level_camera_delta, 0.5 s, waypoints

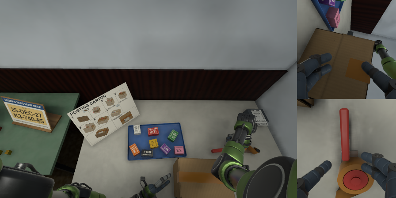R 536 912 270, 0 100 0, -17 0 99, 55, tips 0 -37 145, 12 35 146, -12 35 146. L 102 886 86, 83 18 53, 8 -98 20, 55, tips 0 37 145, 12 -35 147, -12 -35 147. Base. Head 0 55. Camera 1019, 0 82 57, 100 0 0

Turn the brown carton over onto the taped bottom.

R500500501500500500501t500500500i500500500m500500500 L500500501500500500501t500501500i500500500m500500500 B457500499 E500500
